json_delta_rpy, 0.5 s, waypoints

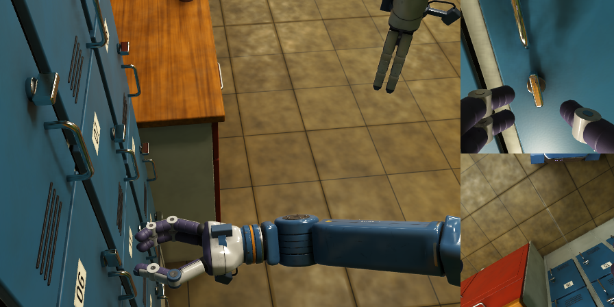R 549 -225 1245, 0 0 -100, 0 100 0, 126, tips 0 -75 146, 12 74 147, -12 74 147. L 811 289 1172, 88 48 0, -46 85 25, 39, tips 0 29 146, 12 -27 147, -12 -27 146. Camera 559 565 1817, 25 -60 -76, -92 -38 0

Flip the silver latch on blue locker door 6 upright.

{"right": {"position": {"x": 0.1, "y": -0.1, "z": 0.0}, "rotation": {"roll": 0.0, "pitch": -0.1, "yaw": 0.0}}, "left": {"position": {"x": -25.3, "y": -14.4, "z": 0.2}, "rotation": {"roll": 0.5, "pitch": 0.5, "yaw": 0.1}, "thumb": {"thumb_x": 0.0, "thumb_y": 0.2, "thumb_z": -0.4}, "index": {"index_x": 0.0, "index_y": -0.6, "index_z": 0.0}, "middle": {"middle_x": 0.0, "middle_y": -0.1, "middle_z": 0.0}}}
